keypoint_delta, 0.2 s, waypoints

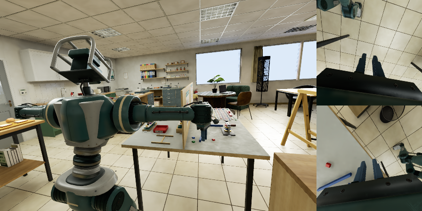R 273 399 856, 0 100 0, -65 0 -76, 20. L -641 380 1069, 0 100 0, -96 0 27, 19. Base. Camera 492, -1 19 98, 100 7 0

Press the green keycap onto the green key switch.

R501500500499501500499501500 L500500500
